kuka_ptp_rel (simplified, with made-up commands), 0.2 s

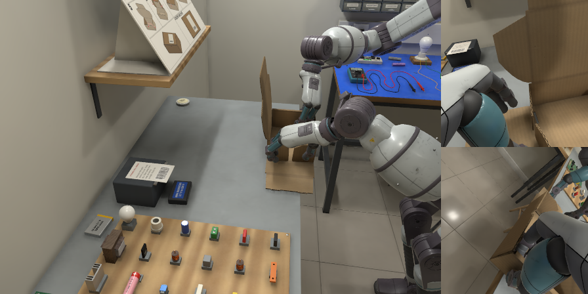R joints 43 46 -44 119 62 -72 -49, 534 -132 838, 25 -15 -96, -8 98 -17, 4, tips 22 48 151, 29 73 154, 6 71 153. L joints 16 21 -11 126 21 -72 37, 573 126 858, 8 -40 -91, -99 -10 -4, 69, tips 21 -13 153, 30 -103 155, 6 -103 154. Torso joints 514. Base. Camera 626 1035 1467, 14 -82 -55, -99 -17 -1

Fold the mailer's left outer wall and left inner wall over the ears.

R: PTP_REL {A1 0.10, A2 -0.04, A3 0.01, A4 -0.05, A5 0.07, A6 -0.09, A7 0.01}
R: GRIP(0.0)
L: PTP_REL {A1 0.05, A2 0.00, A3 -0.01, A4 -0.09, A5 0.03, A6 0.01, A7 -0.01}
L: GRIP(69.6)
